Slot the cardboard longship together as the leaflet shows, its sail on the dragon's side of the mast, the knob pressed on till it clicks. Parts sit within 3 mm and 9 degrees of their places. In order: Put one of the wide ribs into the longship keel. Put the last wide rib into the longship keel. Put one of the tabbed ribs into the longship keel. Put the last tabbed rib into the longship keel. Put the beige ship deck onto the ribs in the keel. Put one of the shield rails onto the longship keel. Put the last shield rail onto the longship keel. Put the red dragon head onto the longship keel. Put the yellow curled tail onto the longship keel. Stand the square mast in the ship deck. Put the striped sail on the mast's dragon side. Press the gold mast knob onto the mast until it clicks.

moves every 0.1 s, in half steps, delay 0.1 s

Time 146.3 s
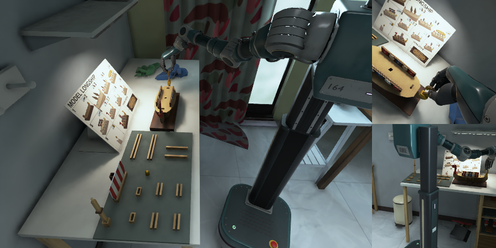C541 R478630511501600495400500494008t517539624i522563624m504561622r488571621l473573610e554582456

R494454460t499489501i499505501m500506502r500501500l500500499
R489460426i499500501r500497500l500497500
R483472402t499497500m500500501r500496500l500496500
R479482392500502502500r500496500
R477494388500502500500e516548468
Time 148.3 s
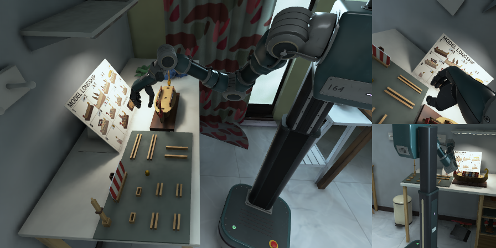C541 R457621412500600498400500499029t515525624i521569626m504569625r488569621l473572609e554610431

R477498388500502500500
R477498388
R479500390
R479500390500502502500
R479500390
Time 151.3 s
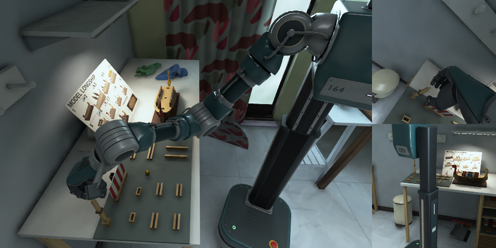C541 R437625319500600500400500505029t515525624i521569626m504569625r488569621l473572609e515607375

R498518504
R494538508
R496548508e506506512
R500542504e506504510
R504524502
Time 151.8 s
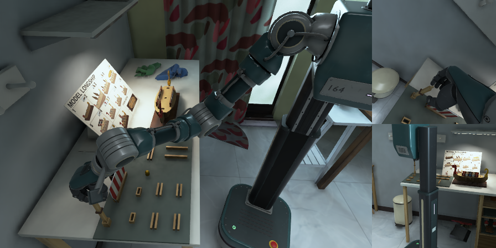C541 R436633320500600500400500505029t515525624i521569626m504569625r488569621l473572609e516608376

R504508500
hold
R502498500
Rt505507500i500496500
Rt505511500i501491498
Rt504511499
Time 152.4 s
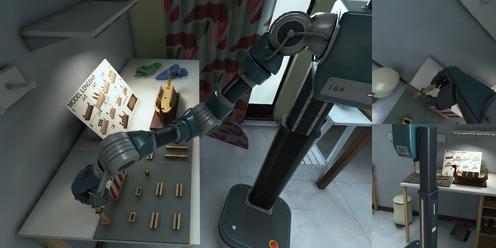C541 R436635320500600500400500505024t518529625i521566626m504569625r488569621l473572609e517609377

Rt502512498i501492497
Rt502513497i500492497
Rt502513497i499492497
Rt501514496
Rt501516495
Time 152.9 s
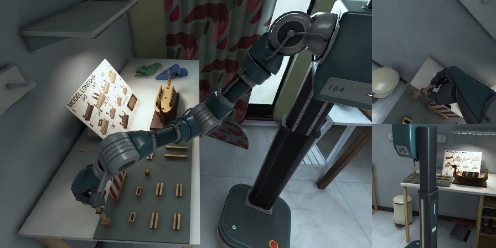C541 R436635320500600500400500505010t520540624i522560623m504569625r488569621l473572609e517609377

hold
Rt502516494
Rt502516494
hold
hold
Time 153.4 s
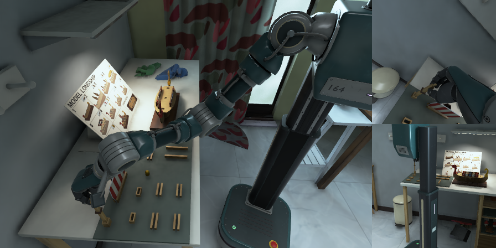C541 R436635320500600500400500505008t520543624i522563624m504569625r488569621l473572609e517609377

R504472502
R504444502
R504416508500502502500
R508404518
R514402540
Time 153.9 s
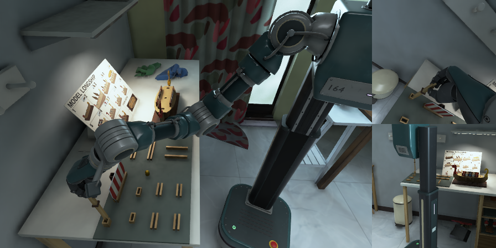C541 R437623320499600500400499505008t520544624i522563624m504569625r488569621l473572609e515607377

R519416562500502500500
R525440586
R527462600502502500500
R529482608502502500500
R531494608
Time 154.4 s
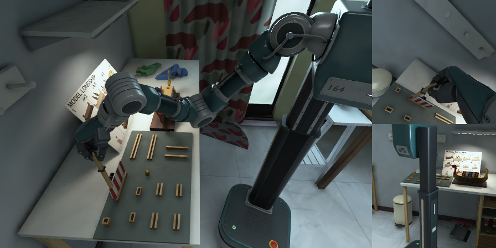C541 R441607340499600500400499507007t520544624i522563624m504569625r488569621l473572609e513606386

R531500608500502500500e539518574
R531500610e543516573
R531500610502502500500e547514567
R531502608502502500500e551514559
R531502608502504502500
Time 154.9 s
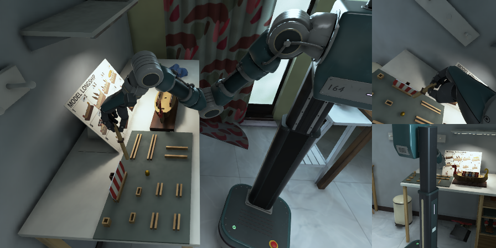C541 R449606367498600500400498508007t520544624i522563624m504569625r488569621l473572609e524610404

R531502608
R531500608
R531500608500502500500
R531500608
R531502608502502500500
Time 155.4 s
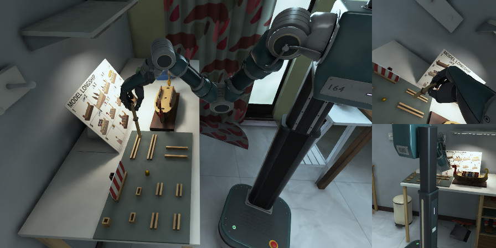C541 R456607395497600499401497510007t520544624i522563624m504569625r488569621l473572609e538613416

R531502608502502500500
R529502606
R529500606500502502500
R529502606
R531502606502504500500
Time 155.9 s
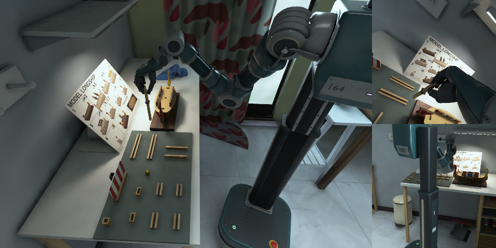C541 R463607423496600499401496511007t520544624i522563624m504569625r488569621l473572609e550613424

R531500606502504500500
R529500606
R529502606500502502500
R529502604
R531504604
